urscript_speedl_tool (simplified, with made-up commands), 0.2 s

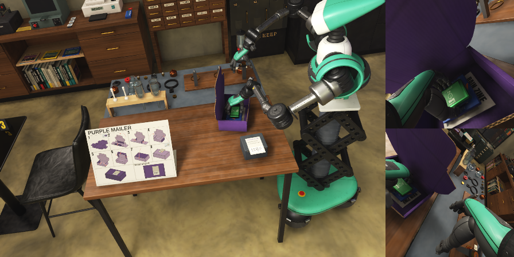R 174 1071 1665, 18 98 0, -98 18 3, 96, tips 15 -9 124, 21 102 126, 4 102 126, -12 103 122, -28 100 104. L 100 1220 1451, -3 100 -2, 98 2 -20, 53, tips 15 -10 124, 21 -79 125, 4 -79 125, -12 -79 122, -27 -74 109. Base. Camera 2069, -8 67 73, 99 12 0

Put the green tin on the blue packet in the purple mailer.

right: speedl(in_tool([0.000, 0.000, 0.000, 0.00, 0.00, 0.00]), a=5)
right: rq_move(1)
right: set_thumb([0.000, 0.000, 0.000])
right: set_index([0.000, 0.000, 0.000])
right: set_middle([0.000, 0.000, 0.000])
right: set_ring([0.000, 0.000, 0.000])
right: set_little([0.000, 0.000, 0.000])
left: speedl(in_tool([0.001, -0.001, 0.003, 0.00, 0.00, 0.00]), a=5)
left: rq_move(123)
left: set_thumb([-0.002, 0.055, 0.004])
left: set_index([0.001, -0.032, 0.004])
left: set_middle([-0.001, -0.025, 0.005])
left: set_ring([0.003, -0.008, 0.001])
left: set_little([0.000, 0.000, 0.000])
set_base([0.000, 0.000, 0.00])
